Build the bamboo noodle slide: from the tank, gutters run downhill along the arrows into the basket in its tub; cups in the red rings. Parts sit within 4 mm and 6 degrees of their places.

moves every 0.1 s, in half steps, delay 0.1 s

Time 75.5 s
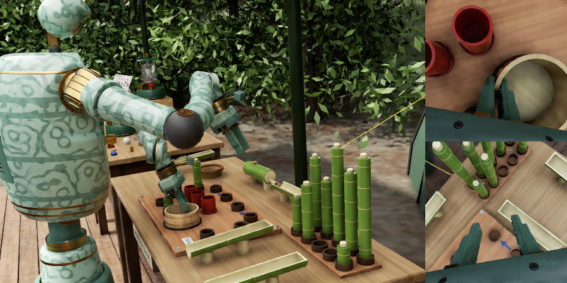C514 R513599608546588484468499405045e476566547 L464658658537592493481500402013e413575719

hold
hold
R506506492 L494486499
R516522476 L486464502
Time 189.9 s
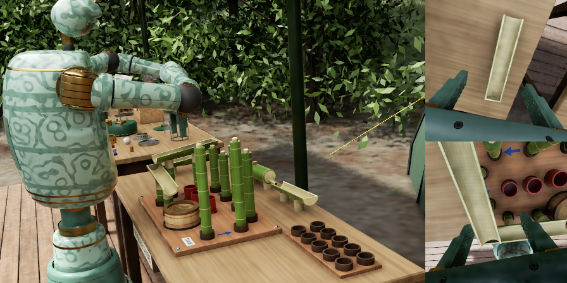C514 R463601700500600501546501411070e476559632 L459623806499600499463501593082e390542795

R544462390 L536586540503500497500
R543468389 L519574523
R542470387e510486390 L509548511
R542472385 L504522505
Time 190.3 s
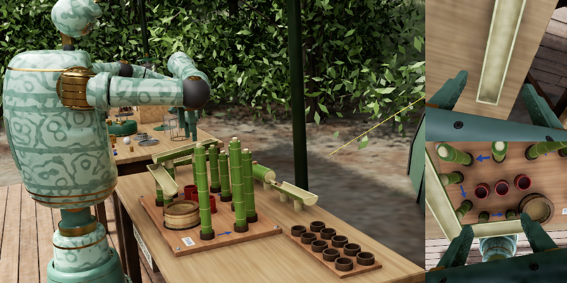C514 R471595679500600501546501411070e481554609 L463636811500600499463501593082e400552791

R543474383
R543476386
R542476387
R543476386499500498500
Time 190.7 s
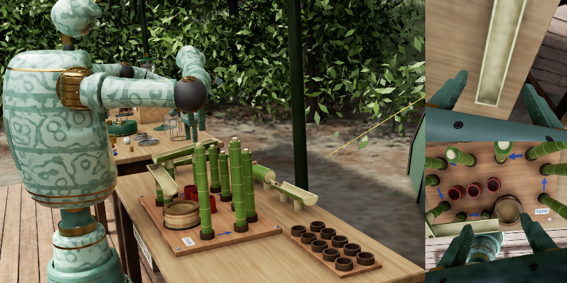C514 R482589652500600501546501411070e478551584 L463637811500600500463500593082e400553790

R543476386
R543476386
R546478386
R547478388
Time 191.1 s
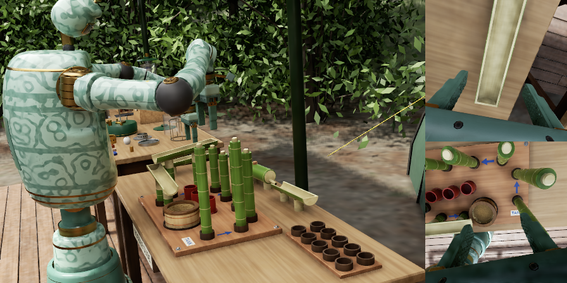C514 R492584627500600501546501411070e468549564 L463637811500600500463500593082e400553790

R550476391
R548476401
R542480416
R533486433
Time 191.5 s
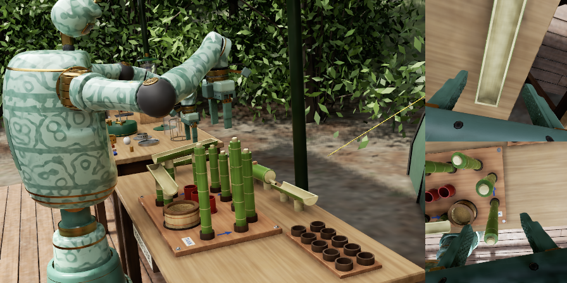C514 R501579607500600501546501411070e460547554 L463636811500600500463500593082e400553790

R521490456
R509496482
hold
hold
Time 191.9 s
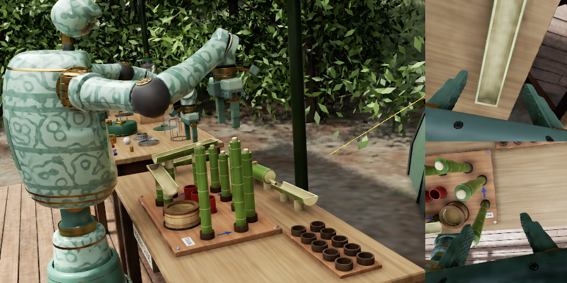C514 R503578604500600501545501411070e458547552 L463636811500600500463500593082e400553790

hold
L481516490
L465534483e475498513
L466554484500498500500
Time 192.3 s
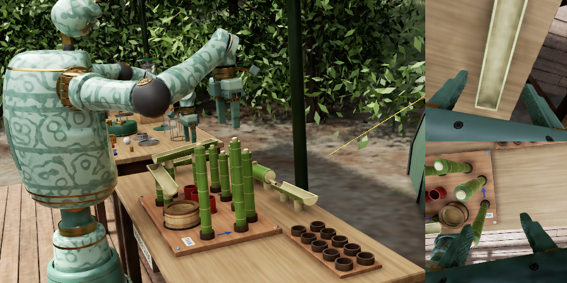C514 R503578604500600500545500411070e459547552 L459642809500600500463500593082e397553792

L474568488
L486570493
L496558498
L500544500
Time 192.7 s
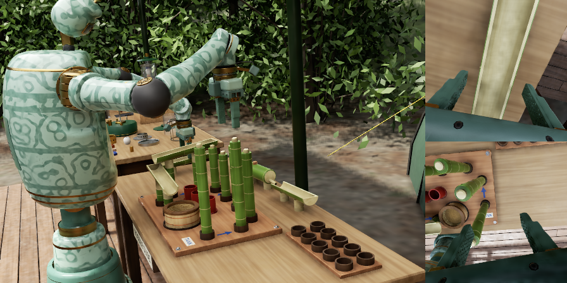C514 R503578604500600500545500411070e459547552 L456655807500600500462500593082e398560790

L500530500502500499460
L500514500502500499460
L499504498500500500460
L500500500500500500490
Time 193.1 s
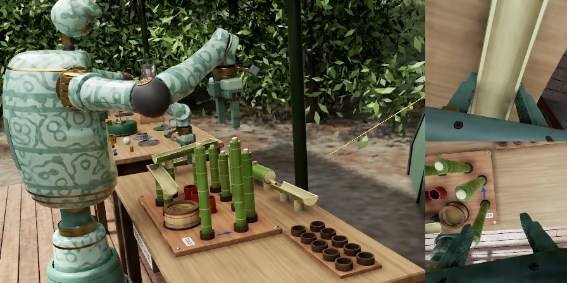C514 R503578604500600500545500411070e459546552 L456659807500600500462500593053e399563789

L500496500500500500490
L500482500500500500490
L499464498500502500500
L501444492500506500500
L509430482500510500500e490450513
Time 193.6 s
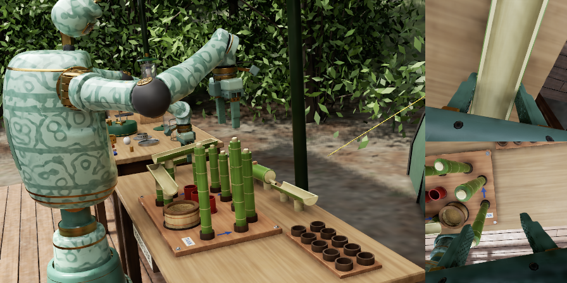C514 R503578604500600500545500411070e459547552 L457654807500600500463500593053e397558791

L522420461500522500500e495452509
L531418440498534501500e503456503
L544426422498542501500e522462492
Re501508502 L551434408498548501500e536468483
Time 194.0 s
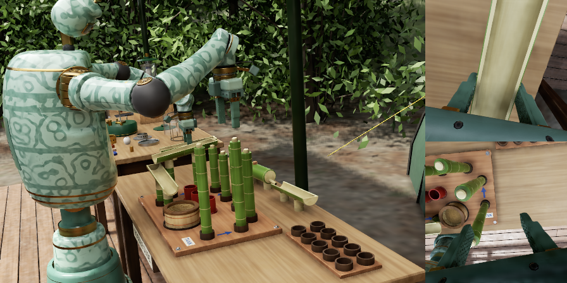C514 R503578604500600500545500411070e459546552 L463635795500600500486500599053e398548792

L557440403500548500500e543474477
L558444407500548500500e553474469
L560442409500548500500e556476464
L561438410500548500500
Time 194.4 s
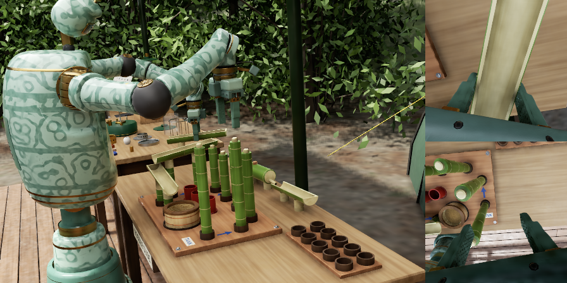C514 R503578604500600500545500411070e459548552 L476623775500600500523500597053e409543786

L563436414500548500500
L565434415500548500500
L563434416500546500500
L564434418500546500500
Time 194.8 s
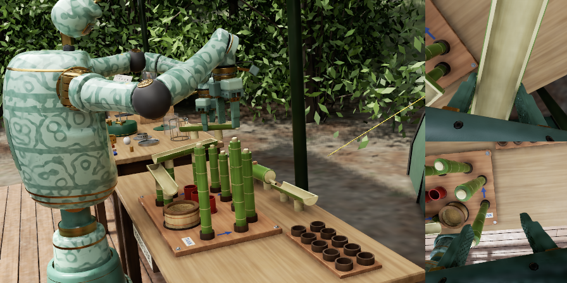C514 R503578604500600500545500411070e459548552 L490609756500600500556500583053e421539774

L565436415499548498500
L561440413499548498500
L560444409502548499500
L559452402502546499500
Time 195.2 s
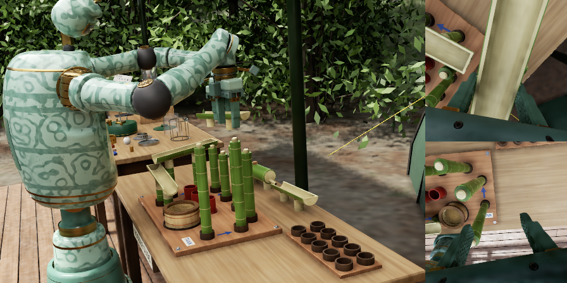C514 R503578604500600500545500411070e459548552 L502597740500600500580501561053e434537755

L548472395500542500500
L535492392502536499500
L516508403500522497500
L499518420500508497500e507502455
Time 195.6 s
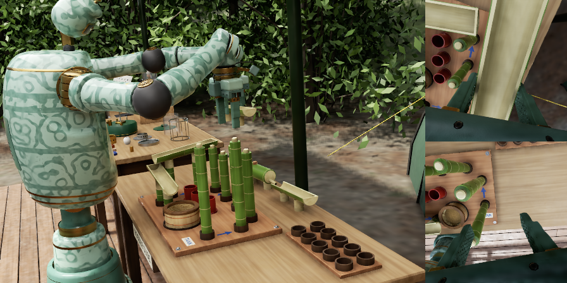C514 R503578604500600500545500411070e459548552 L512592717500600500594500535053e441539731

L485520447
L477518469500500500500
L483512486
hold
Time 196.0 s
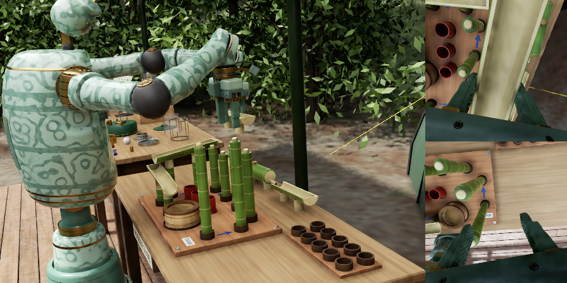C514 R503578604500600500546500411070e459547552 L509597706500600501594500533053e441539732

L497498500
hold
hold
hold
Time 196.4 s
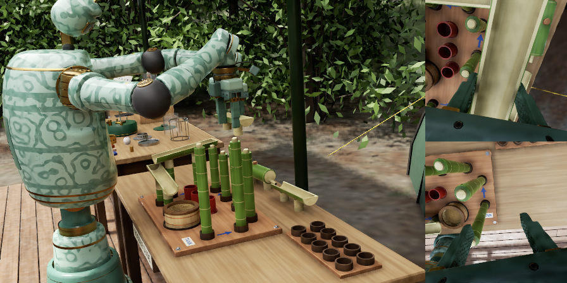C514 R503578604500600500545500411070e459547552 L508597706500600500594500533053e441539732

hold
L498498501
hold
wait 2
L480502491
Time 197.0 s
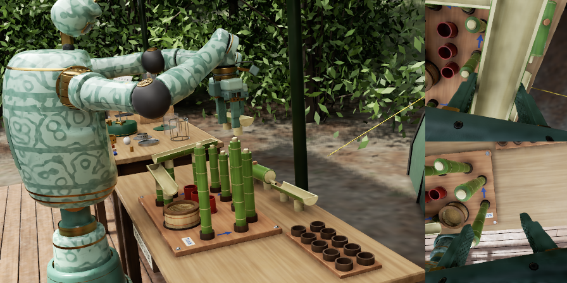C514 R503578604500600500545500411070e459547552 L508597706500600500594500533053e441538732

L460508484
L449512480
L448516478
L454522479
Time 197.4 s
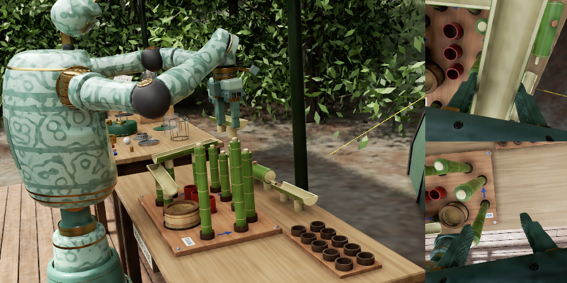C514 R503578604500600500545500411070e459547552 L500599703501600500594499533053e438537742

L463526484e497496515
L477532491e499506508
L489534496
L496530498
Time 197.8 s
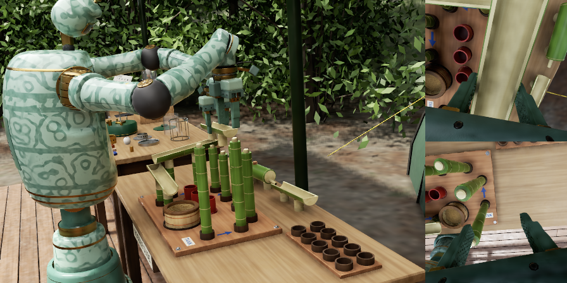C514 R503578604500600500545500411070e459548552 L494605700500600500594500533053e438538745

L497526500
L498522501
L498516501
L500508500
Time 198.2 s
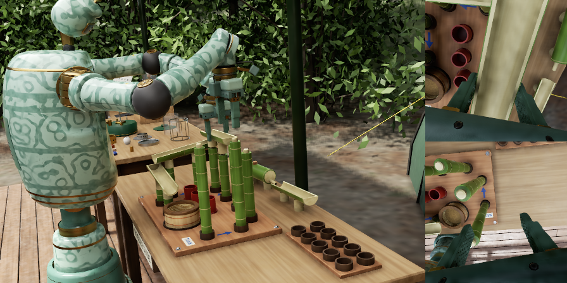C514 R503578604500600500545500411070e459548552 L493611700500600500594500533053e438541745

hold
hold
L500500500502500499517
hold
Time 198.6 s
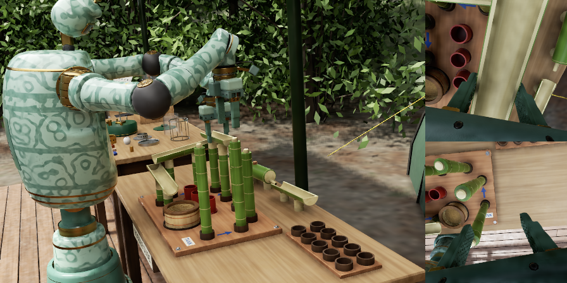C514 R503578604500600500545500411070e459548552 L494612700500600501594499533070e438541745

hold
L497500500
L497494500
L498474501
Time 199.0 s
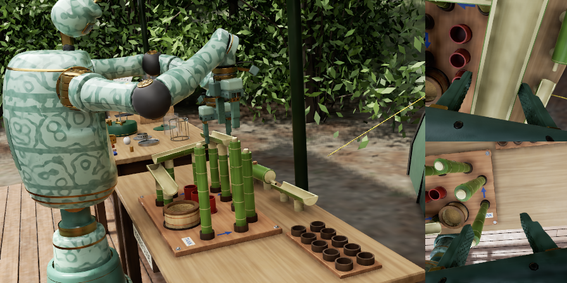C514 R503578604500600500545500411070e459548552 L493612700500600501594499533070e438541745

L498448501
L496426514500498500500
L491414533498496501512
L487422568498490501500
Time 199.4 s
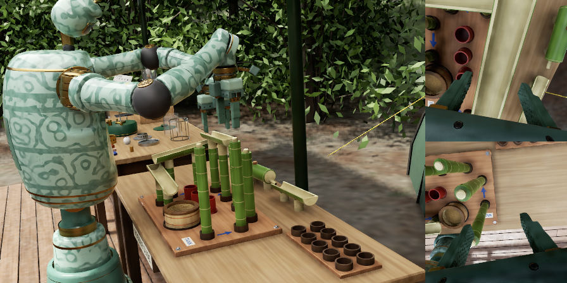C514 R503578604500600500545500411070e459548552 L493597703500600500594499535072e436533748

L481446596500486500500e464458566
R498498501 L480478613501482502500
L481506618501480502500
L484534615500480500500
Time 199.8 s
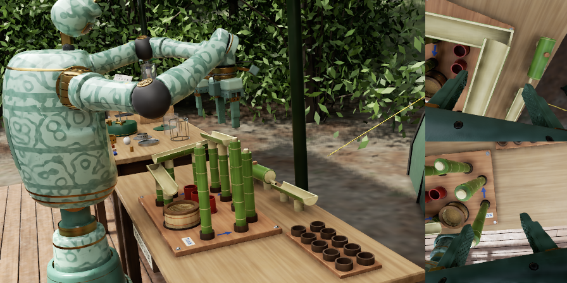C514 R503578604500600500545500411070e459547552 L489591726500600501589499546082e427528764

L486550611500480500500
L486562605501480502500
L488568601500480500500
L487570600500480500500
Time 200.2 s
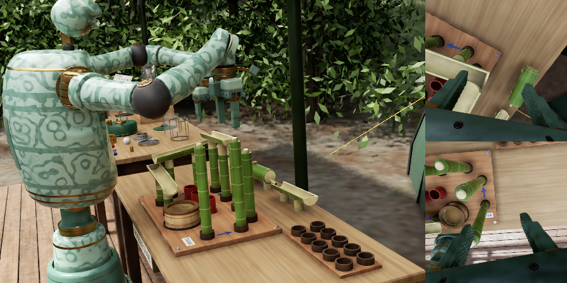C514 R503578604500600500545500411070e459547552 L486604749500600500581500559082e419537776

L485568601500482500500
L482566601502482499500e472532529
L481564599502482499500
L480558595500486500500
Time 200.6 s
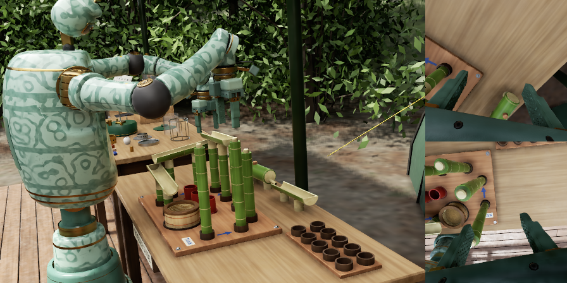C514 R503578604500600500545500411070e459547552 L482621774500600500571500571082e413545782

L480554589500492500500
L483544574
L488528551
L492514528
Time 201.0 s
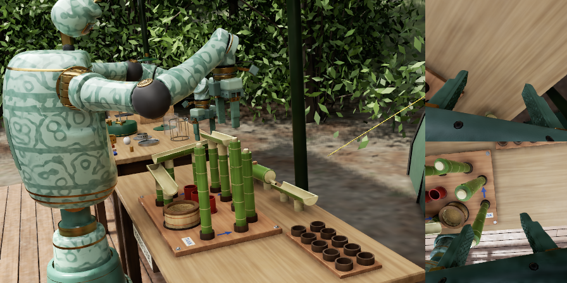C514 R503578604500600500545500411070e459547552 L479629788500600500569500572082e410552784

L498504507
hold
hold
hold
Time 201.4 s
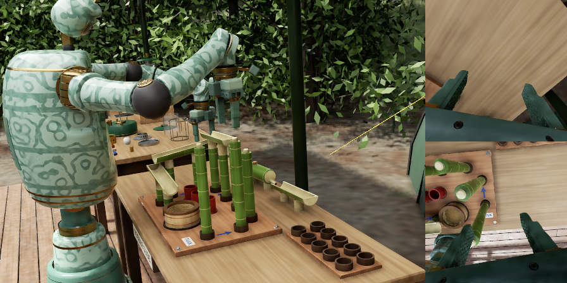C514 R503578604500600500545500411070e459547552 L479630789500600500569500572082e410552784

hold
hold
L500498497
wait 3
B501497497
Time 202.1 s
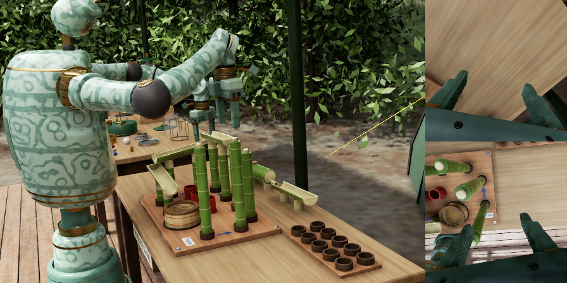C514 R503578604500600500545500411070e459547552 L479630788500600500569500572082e410552784

B504490488
B508479475
B513468463
B516459452
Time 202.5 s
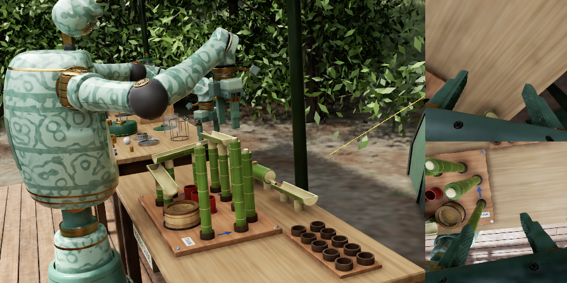C514 R504578592500600500541500409070e457547540 L489630778500600500573500569082e424552774

B518452444
B519447438
B520444434
B521443433
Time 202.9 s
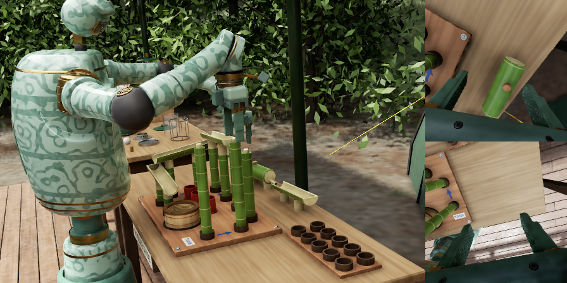C514 R504578551500600500524500403070e448547506 L523630737500600500584500555082e459552743

B520445436
B518449441
B516456448
B513465459
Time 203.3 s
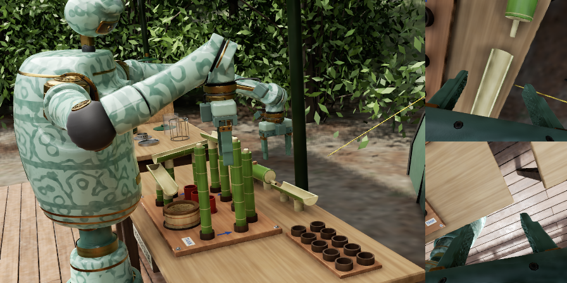C514 R495579503500600501504501400070e433547476 L551629681500600500593500536082e487552707

B510475470
B506485483
hold
hold
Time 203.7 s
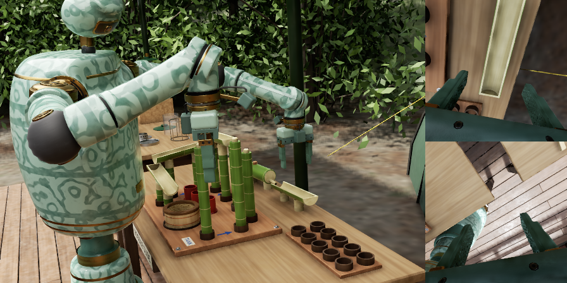C514 R491579490500600501497501400070e427547466 L557630664500600501595500531082e495552693

hold
hold
hold
hold
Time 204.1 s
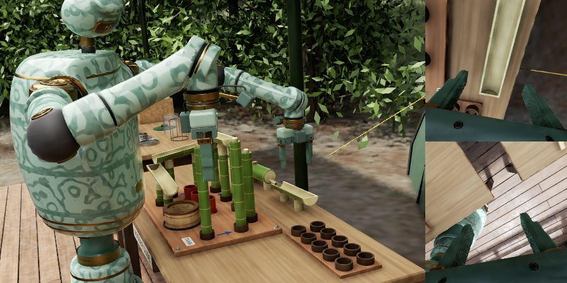C514 R491578491500600500498500400070e427547467 L557630665500600500595500531082e494552694

hold
L494514518
L488534533
L488556541
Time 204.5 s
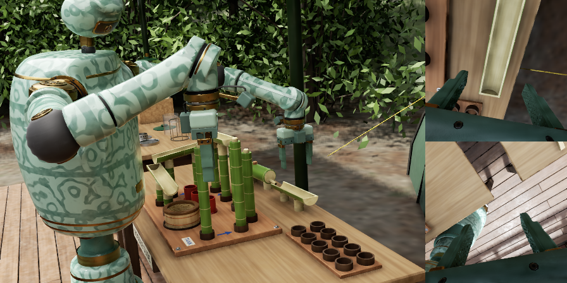C514 R491578491500600500498500400070e427547467 L556633668500600500595500531082e493554696

L488570541500498500500
L490574529
L494570515
L498562507
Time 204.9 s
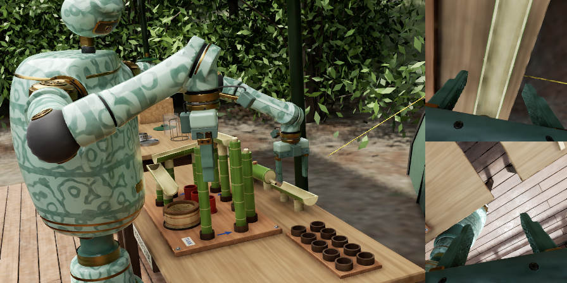C514 R491578491500600500498500400070e427547467 L554647674499600500595501532082e492563695

L500554503
L500540500
L499526498502500499460
L498514501502500499460
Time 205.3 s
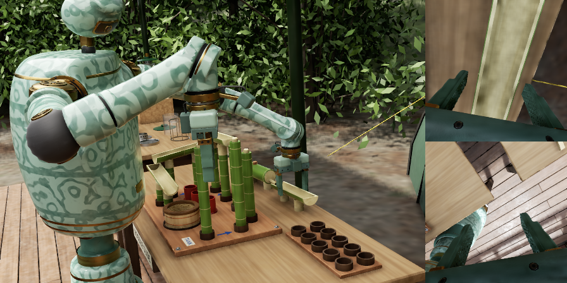C514 R491578491500600500498500400070e427547467 L554658675500600500595500532082e492569690

L500504500500500500460
L500500500500500500460
L500496500499500498490
L500482500499500498490
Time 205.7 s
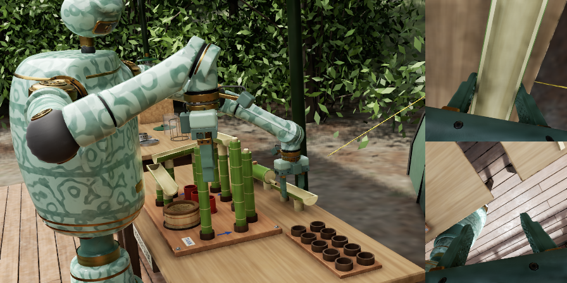C514 R491578491500600500498500400070e427547467 L554659675500600500595500531053e492569690

L500462500500500500490e501470517
L500442497e501456523
L501424494
L501404486
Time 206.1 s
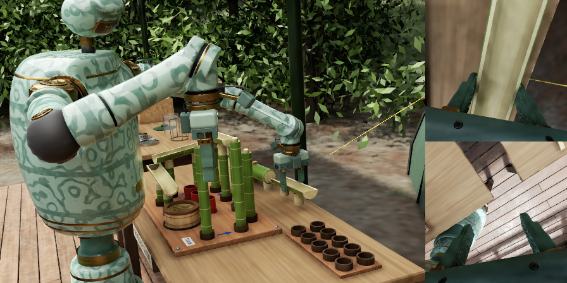C514 R491578491500600500498500400070e427547467 L554647674500600500595500531053e492561695

L501390476
L500382472500498500500
L500374469e500434510
L494376468e501434504
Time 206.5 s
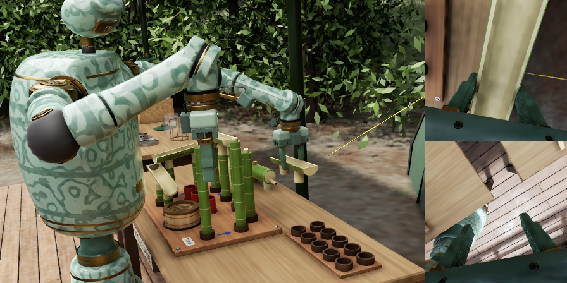C514 R491578491500600500498500400070e427547467 L554622668501600500595499532053e491548700

L489376468e495434504
L476378471
L462382469
L440396469
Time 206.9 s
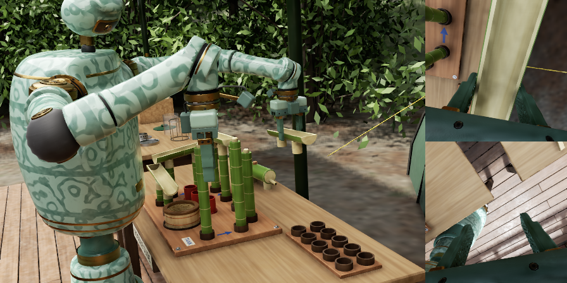C514 R491578491500600500498500400070e427547467 L551599663501600501595499532053e489535702

L426410470
L420438473
L424462475
L438486479
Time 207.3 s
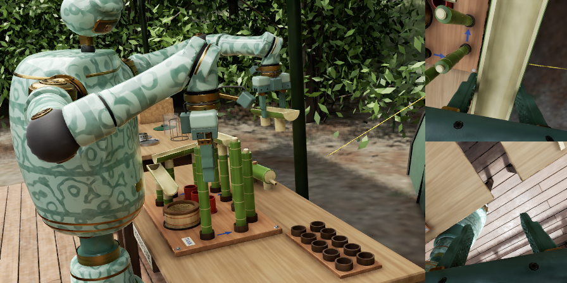C514 R491578491500600500498500400070e427547467 L535583657501600501595499532053e483526708

L453502484
L475506492
L492502496498498501500
hold
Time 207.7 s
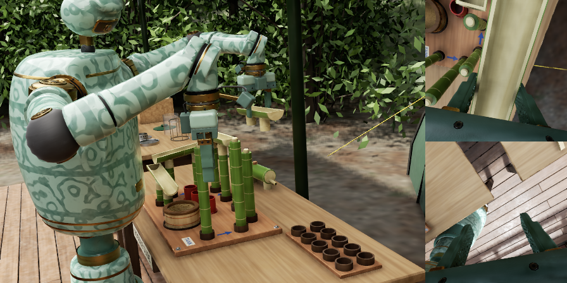C514 R491578491500600500498500400070e427547467 L527583654500600500594500533053e482526710

hold
L479502494
L460508486
L449514483501502502500e492494506
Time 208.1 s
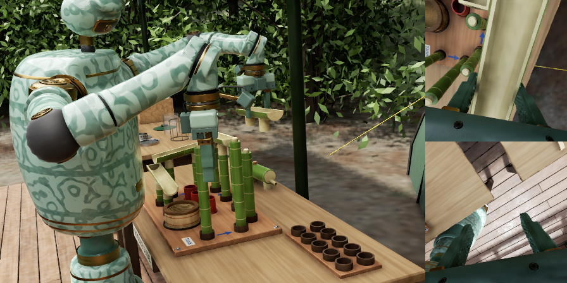C514 R491578491500600500498500400070e427547467 L523584652500600500594499533053e481526711

L447516479501502502500
L452520480
L462526485501500502500
L475532492
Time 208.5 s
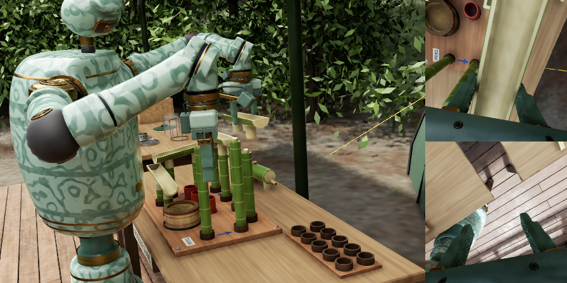C514 R491578491500600500498500400070e427547467 L513589648500600502595500533053e480526712

L487534497
L494532499
L497528500
L500522500502500499500
